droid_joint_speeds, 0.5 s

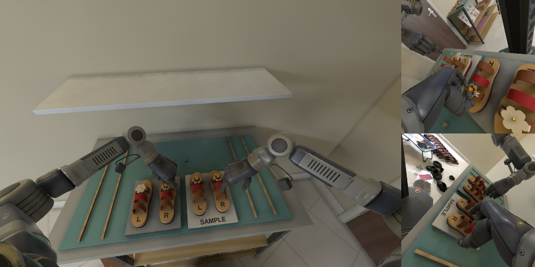R joints 51 71 -90 99 101 -70 -57, 400 -100 138, 0 0 -100, -17 99 0, 43, tips 15 7 125, 15 87 125, 7 43 74, -10 40 66, -22 39 59. L joints 49 66 -89 81 103 -83 -85, 432 157 89, 1 0 -100, 41 91 0, 3, tips 18 -35 106, 18 -61 107, 6 -45 64, -10 -42 57, -22 -41 52. Torso joints 603. Base. Camera 117 5 670, 73 4 -68, 5 -100 0

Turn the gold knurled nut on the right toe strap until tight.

[0.00, 0.00, 0.00, 0.00, 0.00, 0.00, 0.00, 0.56, 0.000, 0.000, 0.000, 0.000, 0.000, 0.000, 0.000, 0.000, 0.000, 0.000, 0.000, 0.000, 0.000, 0.000, 0.000, -0.07, 0.02, 0.01, -0.07, 0.03, -0.09, -0.15, 0.94, -0.001, 0.014, 0.003, -0.001, -0.013, 0.004, 0.000, 0.000, 0.000, 0.000, 0.000, 0.001, -0.001, 0.001, 0.002, 0.001, 0.000, 0.000, 0.000]
